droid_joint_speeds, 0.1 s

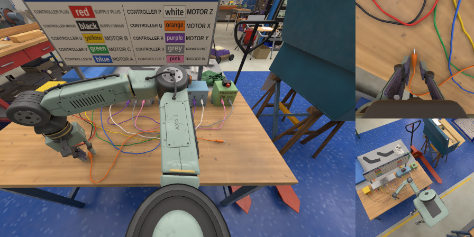R joints 3 108 -84 114 108 -88 77, 467 367 33, 2 1 -100, 58 -82 1, 23. Torso joints 587. Base. Head 0 46. Camera 236 0 478, 69 0 -72, 0 -100 0

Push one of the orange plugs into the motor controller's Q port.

[-0.01, -0.05, -0.10, 0.04, -0.09, 0.07, 0.02, 0.81, -0.001, 0.000, 0.000, 0.00, 0.00, 0.00]
